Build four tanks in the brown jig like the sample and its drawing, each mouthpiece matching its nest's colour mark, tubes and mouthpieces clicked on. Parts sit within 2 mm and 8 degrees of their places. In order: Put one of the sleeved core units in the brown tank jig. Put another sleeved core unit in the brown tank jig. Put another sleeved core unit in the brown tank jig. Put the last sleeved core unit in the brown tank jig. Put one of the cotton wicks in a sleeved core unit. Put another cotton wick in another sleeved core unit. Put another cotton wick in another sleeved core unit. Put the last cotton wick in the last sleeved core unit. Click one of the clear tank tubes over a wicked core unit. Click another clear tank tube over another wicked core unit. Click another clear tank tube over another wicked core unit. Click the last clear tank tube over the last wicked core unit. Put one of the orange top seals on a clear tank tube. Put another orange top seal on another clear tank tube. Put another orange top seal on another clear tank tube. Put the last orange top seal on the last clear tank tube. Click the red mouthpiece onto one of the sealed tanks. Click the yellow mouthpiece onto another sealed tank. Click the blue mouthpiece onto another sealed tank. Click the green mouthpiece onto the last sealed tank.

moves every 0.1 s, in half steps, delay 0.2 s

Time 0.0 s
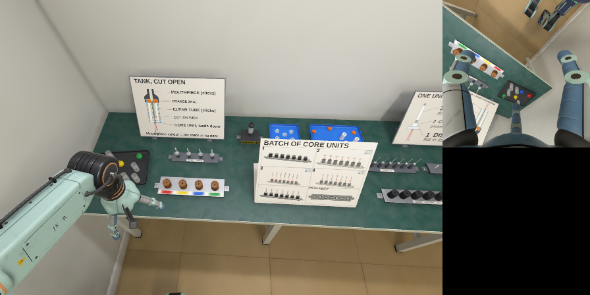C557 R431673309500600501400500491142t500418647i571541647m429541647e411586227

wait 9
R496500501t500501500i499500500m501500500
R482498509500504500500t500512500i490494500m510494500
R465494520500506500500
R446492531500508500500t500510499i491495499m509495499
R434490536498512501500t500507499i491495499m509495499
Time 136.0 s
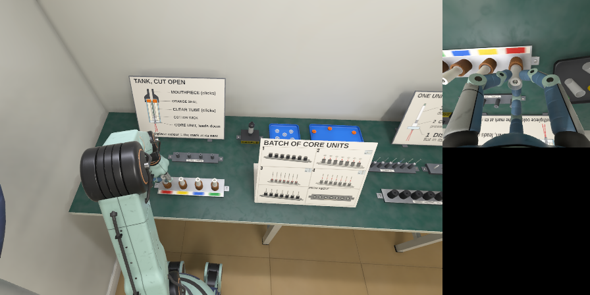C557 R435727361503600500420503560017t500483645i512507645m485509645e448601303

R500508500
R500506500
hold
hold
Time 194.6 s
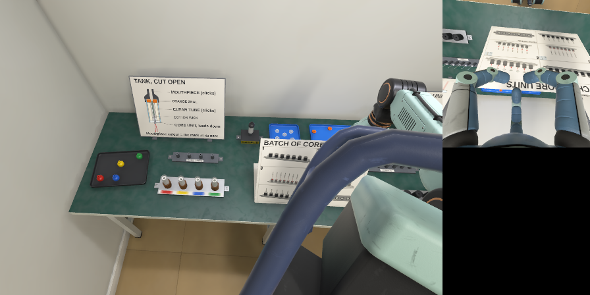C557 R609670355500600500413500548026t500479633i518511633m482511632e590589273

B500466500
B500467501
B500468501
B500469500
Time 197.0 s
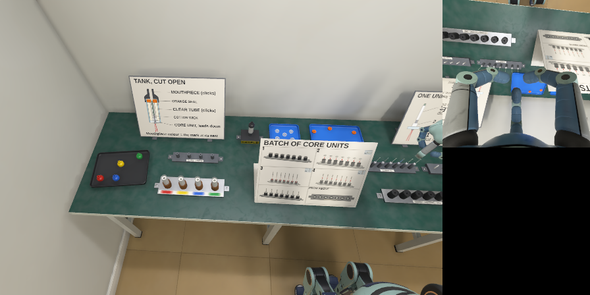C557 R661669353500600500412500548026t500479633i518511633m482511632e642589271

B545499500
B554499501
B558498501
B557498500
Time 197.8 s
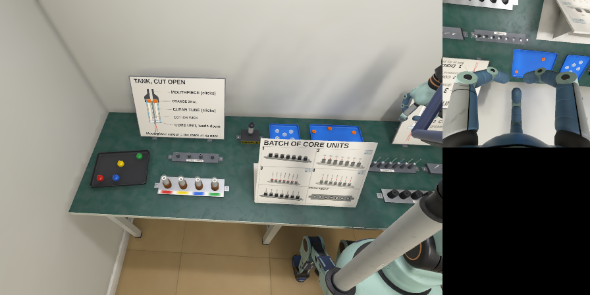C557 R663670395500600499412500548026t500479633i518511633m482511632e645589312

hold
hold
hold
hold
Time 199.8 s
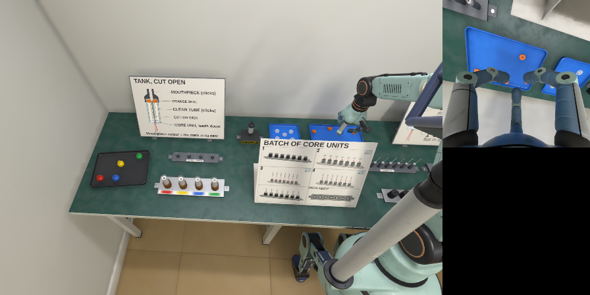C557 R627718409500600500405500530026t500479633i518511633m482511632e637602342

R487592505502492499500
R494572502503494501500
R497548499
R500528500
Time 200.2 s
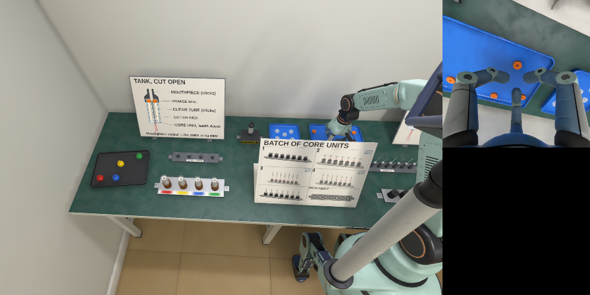C557 R623738410500600500403500524026t500479633i518511633m482511632e634611353

R500514500
R500508500
hold
hold
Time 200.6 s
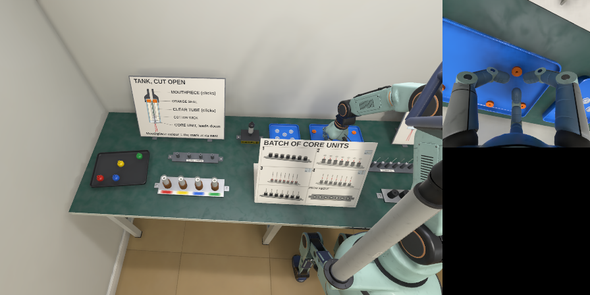C557 R623742410500600500403500524026t500479633i518511633m482511632e634614355

hold
R500504500
R500508500
R500514500
R500516500
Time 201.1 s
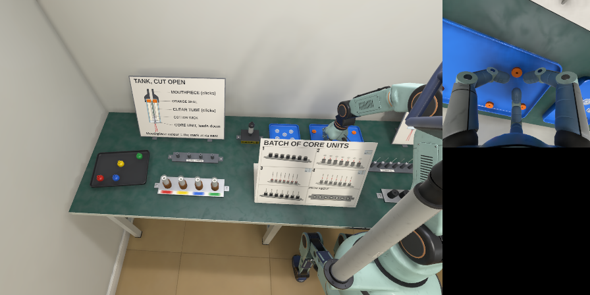C557 R623743410500600500403500524026t500479633i518511633m482511632e634614355

R500516500
R500514500
R500510500
R500506500
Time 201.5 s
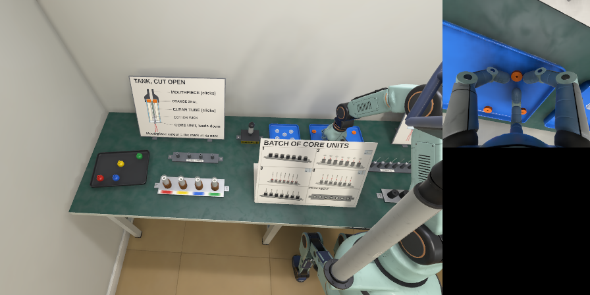C557 R623747410500600500403500524026t500479633i518511633m482511632e633616357

R500504500
hold
hold
hold
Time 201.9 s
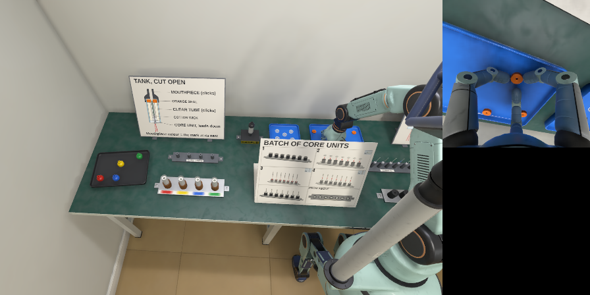C557 R623748410500600500403500524026t500479633i518511633m482511632e633617358

Rt500505500i496497500m504497500
hold
Rt500505500i496497500
Rt500499500i500499500m504498501
Ri500500499m504498500
Rm504498500
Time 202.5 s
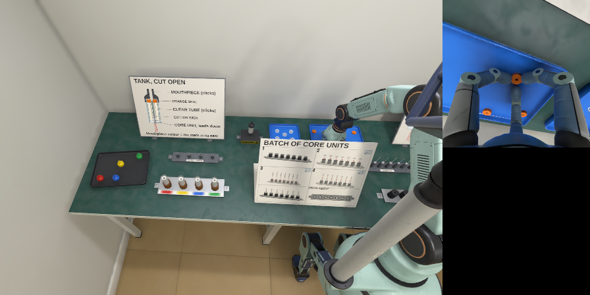C557 R623748410500600500403500524018t500483633i515509633m486508633e633616358

Rm505497500
hold
Rm502499500
R500500500t500503499i497498499m502499498
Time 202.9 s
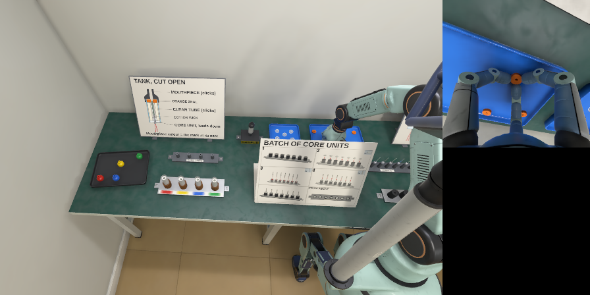C557 R623748410500600500403500524016t500481633i516509632m491505633e633617358

Rt500503498i497498498m502499497
Rt500503498i496497498m503498497
R500496500m502498498
R500490500m502498499
R500484500m502499499
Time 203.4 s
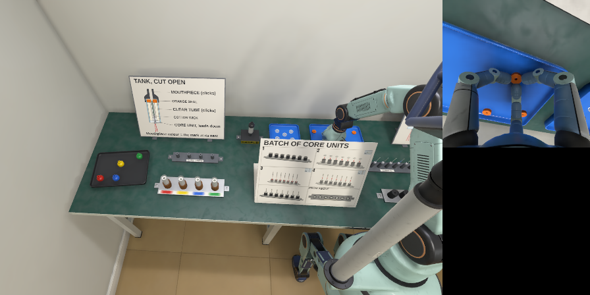C557 R623748410500600500403500524015t500482633i515509632m491505632e633616358

R500482500
R498476501
R494466502
R482450505
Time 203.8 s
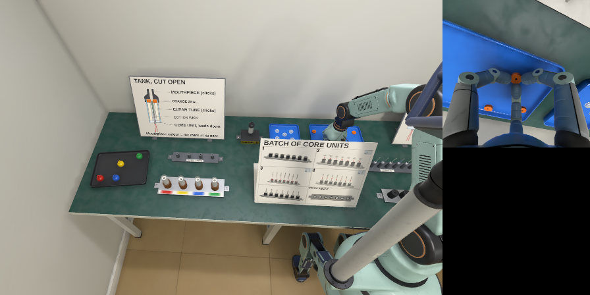C557 R623744410500600500403500524014t500482632i515509633m491505632e633614355

R463434510
R444426515
R430430518
R419438518t500503499i496497497
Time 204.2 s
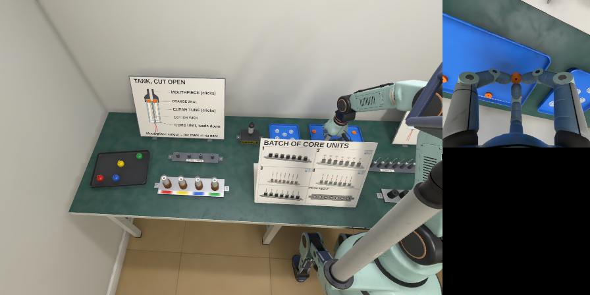C557 R617732412500600500403500524014t500482632i515509633m491505632e631609350

R413444518t500504499
R411450514i495497496m503498498
R408454511t500504498
R406456506
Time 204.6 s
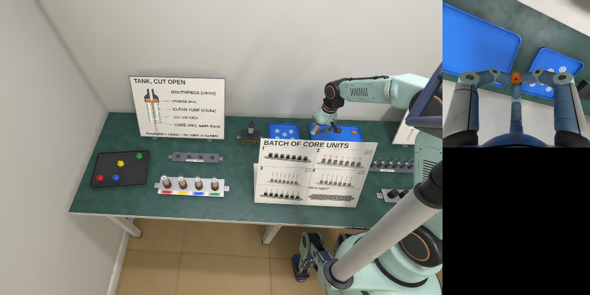C557 R599718415500600500403500524014t500483633i515509632m491505632e625608347

R405460502i496496497
R401462499
R402466496m504499498
R404468489t500503498i497497498m503499499
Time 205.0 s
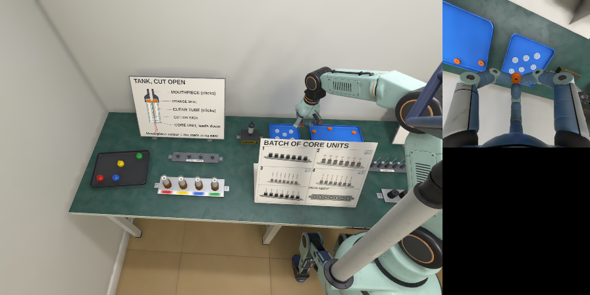C557 R578709416500600500403500524014t500483633i514509632m491505633e616611347

R404472483i496496497m504499498
R402472477i497497498m503499498
R402476473
R404480466
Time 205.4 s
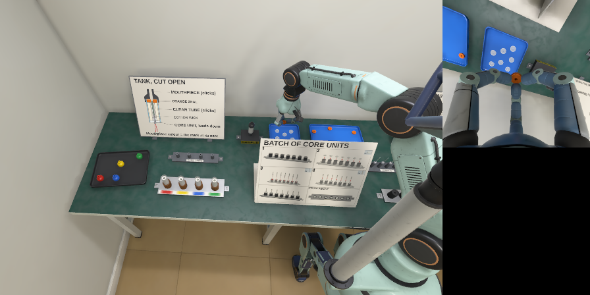C557 R557702413500600500403500524014t500483633i514509632m491505633e606615347

R404482461
R406484454500500500500
R410490449
R414494443
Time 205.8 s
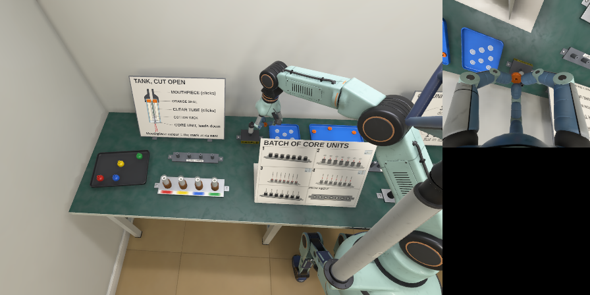C557 R535697405500600500403500524014t500483633i514509632m491505633e595621345

R417496439
R420502436
R422508429
R426512428
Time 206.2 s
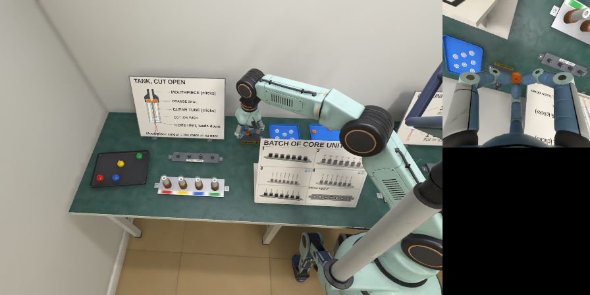C557 R517696392501600500403501524014t500483633i514509632m491505633e584626340

R431518426
R435528424
R439538425
R448552430
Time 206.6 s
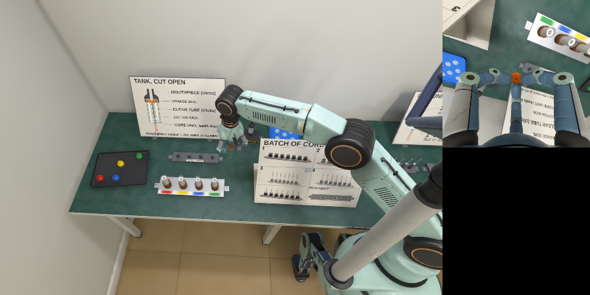C557 R501699376501600500403501524014t500483633i514509632m491505633e575631333

R458566439
R468570454
R481566473
R493554488m503500499
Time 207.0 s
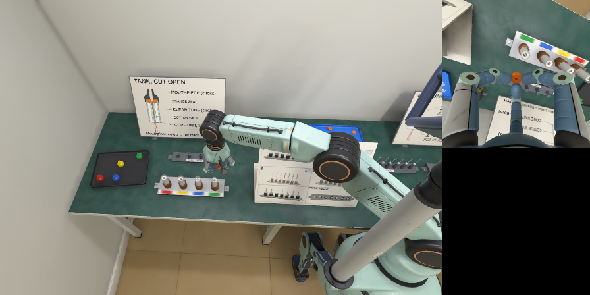C557 R490712361501600500403501524014t500483633i514509632m491505633e568637328

R499534496
R500518500
R501508502
R501504502
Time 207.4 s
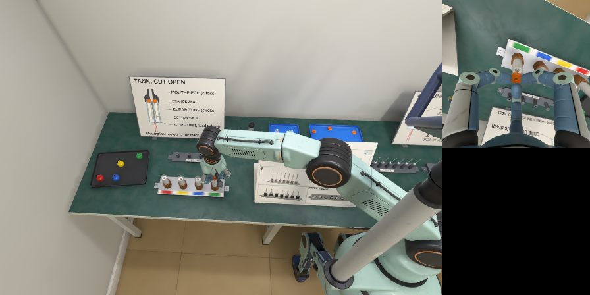C557 R488722359500600500403500524014t500483633i514509632m491506633e566639328

hold
hold
hold
hold
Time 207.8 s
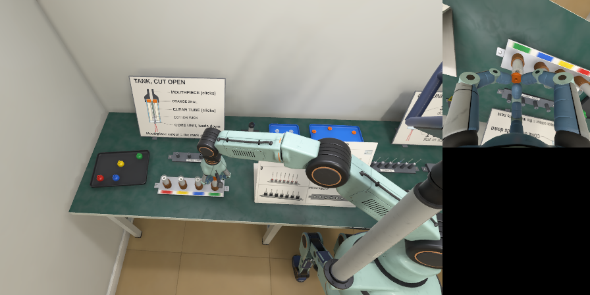C557 R488722359500600500403500524014t500483633i515509632m491506633e566639328

Rm502498498
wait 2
R496504501
R494510500
R496510500
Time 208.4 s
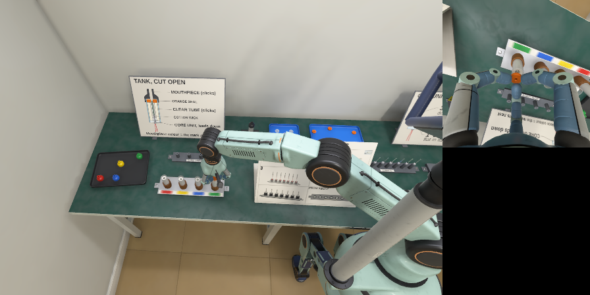C557 R488723359500600500403500524014t500483633i514509632m491506633e566640328

R498508501
R500508500
R500508500
R500508500
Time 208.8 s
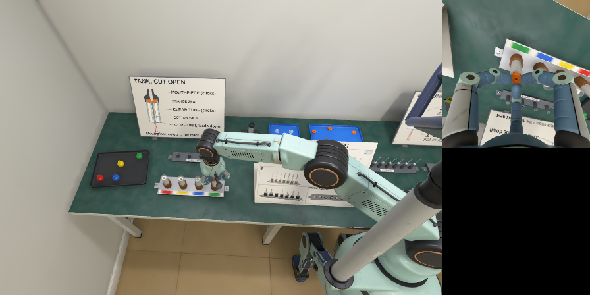C557 R487725359500600500403500524014t500483633i514509632m491506633e566641328

R500508500
hold
R500502500
hold
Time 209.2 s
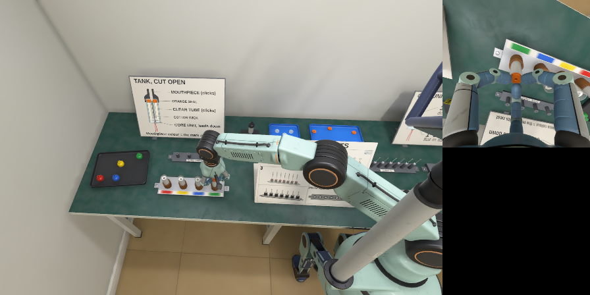C557 R487726359500600500403500524014t500483633i514509632m491506633e565642328

hold
Rt500501499i499499499m501499499
Rt500499500i499500500m500500501
Rt500498500i502501500m498501500
Rt500496500i504502500m496502500
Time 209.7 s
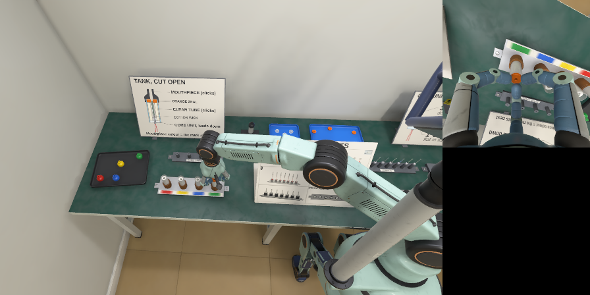C557 R487726359500600500403500524014t500483633i514509632m491506633e565642328

Rm490506500
Rm492505500
Rm494503500
Rm498501500
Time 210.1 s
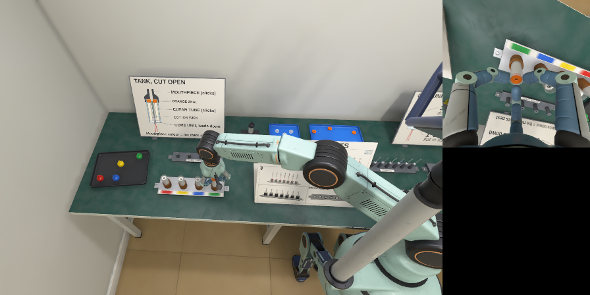C557 R487726359500600500403500524025t500479633i518511632m483510633e565642328

R501490502
R501468502502498499500
R505444513
R513428529500498500500
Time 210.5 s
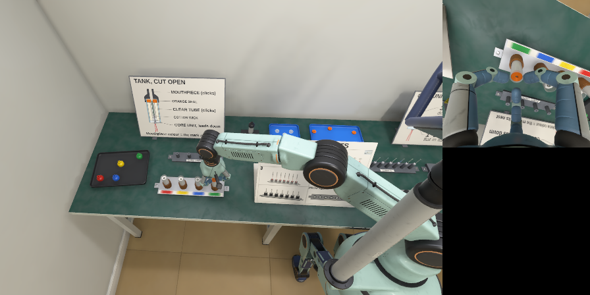C557 R487723359500600500403500523027t500479633i518511632m482511633e566641328

R524426551498498501500
R534436566500496500500
R540448577500496500500
R546462583
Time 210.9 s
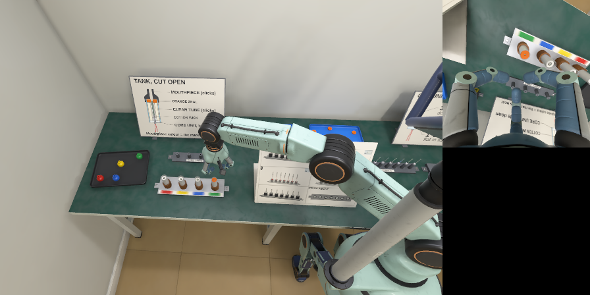C557 R492708370500600500402500521027t500479633i518511632m482511633e570637331

R552472587500498500500
R556480586500496500500
R561486582
R565492580501496497500
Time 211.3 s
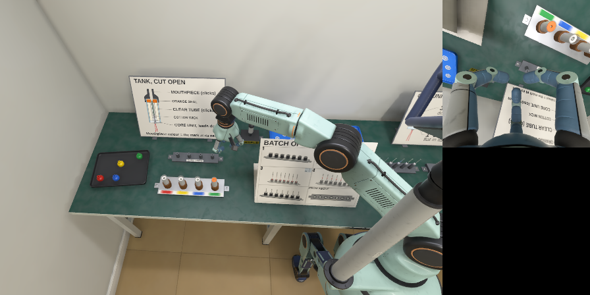C557 R503701388499600500402499519027t500479633i518511632m482511633e576637340

R568498579
R573504575500496500500
R576506570
R578508565500498500500
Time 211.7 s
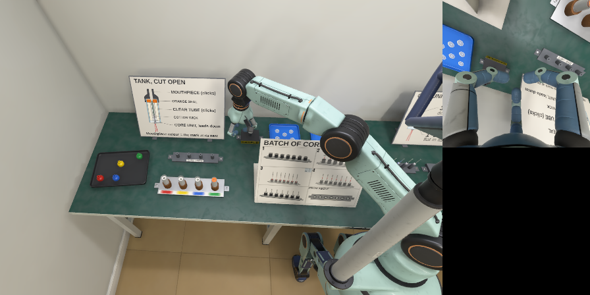C557 R518700405500600500401500516027t500479633i518511632m482511633e583636348

R583512561502496499500
R585514555502496499500
R590516551500496500500
R592520546
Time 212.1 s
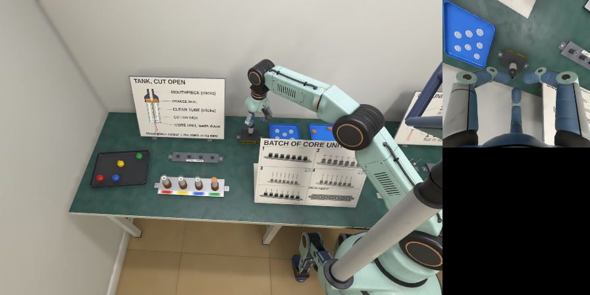C557 R536703419500600500401500513027t500479633i518511632m482511633e593632353

R592522540499498498500
R593524535499496498500
R595528530502496499500
R595530524502498499500
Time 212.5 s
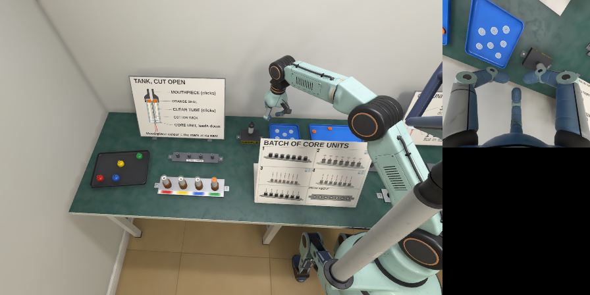C557 R557708428500600499401500511027t500479633i518511632m482511633e604629357

R597532519500498500500
R597534514500496500500
R596536511500496500500
R595538509500496500500
